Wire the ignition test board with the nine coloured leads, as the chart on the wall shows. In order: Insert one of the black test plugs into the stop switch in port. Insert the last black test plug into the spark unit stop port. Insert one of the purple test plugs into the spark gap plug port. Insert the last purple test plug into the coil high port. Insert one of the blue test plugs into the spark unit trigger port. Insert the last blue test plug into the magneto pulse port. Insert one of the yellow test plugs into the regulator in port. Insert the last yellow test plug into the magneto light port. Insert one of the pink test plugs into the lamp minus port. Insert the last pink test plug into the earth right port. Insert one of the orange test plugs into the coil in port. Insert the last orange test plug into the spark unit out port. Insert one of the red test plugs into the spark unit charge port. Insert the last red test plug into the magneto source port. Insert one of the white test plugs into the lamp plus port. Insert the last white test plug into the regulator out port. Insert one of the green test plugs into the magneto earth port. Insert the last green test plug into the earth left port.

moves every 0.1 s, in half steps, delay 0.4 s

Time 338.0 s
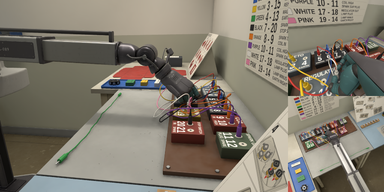C517 R540561446535583544567511426005t518530604i518565605m506536586r491531578l482532570e477519447

R426472459
R440464459
R455466464
R469472470
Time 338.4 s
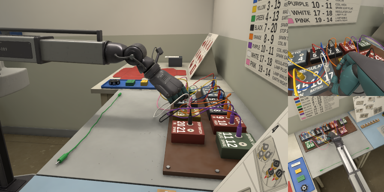C517 R528560441535583544566511426006t518530604i518565605m506536587r491531578l482532570e467518444

R486484484
hold
hold
hold
